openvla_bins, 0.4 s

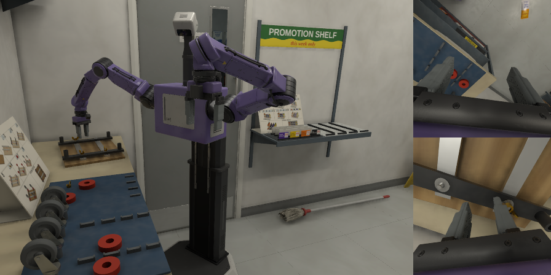R -761 -14 1768, -2 96 27, -50 23 -83, 40. L -9 -44 859, -2 96 27, 79 18 -58, 94. Base. Camera 550, 2 -96 -27

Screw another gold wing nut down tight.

115 134 109 128 128 128 110 128 128 128 128 128 128 255 128 128 128
